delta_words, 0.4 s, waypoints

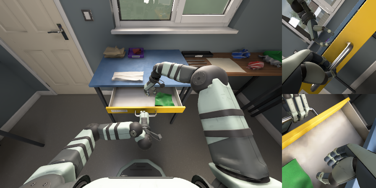R 75 513 448, 35 94 -1, -94 35 1, 28, tips 13 19 105, 18 60 105, 3 59 106, -11 60 102. L 28 572 301, -1 82 57, 0 57 -82, 0, tips 13 -38 103, 18 -45 104, 4 -44 104, -11 -47 101. Base. Head 0 49. Camera 1326, 0 75 66, 100 0 0

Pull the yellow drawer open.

R up 1 near 1t500500500i500500500m500500500r500500500 L left 1 tipaway 0 open 1t499502500i501498500m500500499r500499500 B500500500
